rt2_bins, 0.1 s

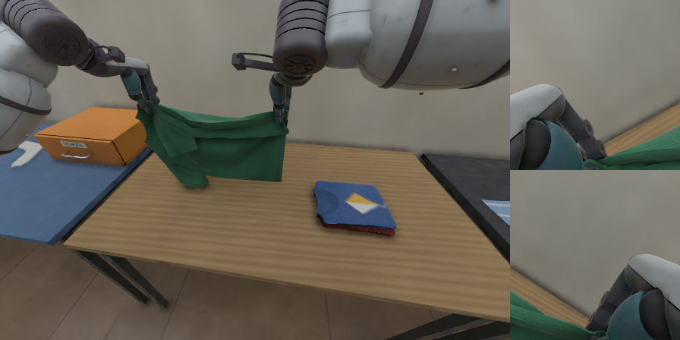R 740 13 1124, 24 1 -97, 97 1 24, 0, tips 19 47 153, 28 64 155, 5 62 154. L 739 398 1129, 23 1 -97, -97 -6 -23, 0, tips 19 -47 153, 33 -63 155, 5 -62 154. Base. Head 8 40. Camera 238 12 1337, 76 11 -64, 14 -99 0

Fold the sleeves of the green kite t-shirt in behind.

0 133 128 123 128 129 128 255 128 128 128 128 128 128 128 128 128 134 128 123 128 128 128 255 128 128 128 128 128 128 128 128 128 128 128 128 128 128
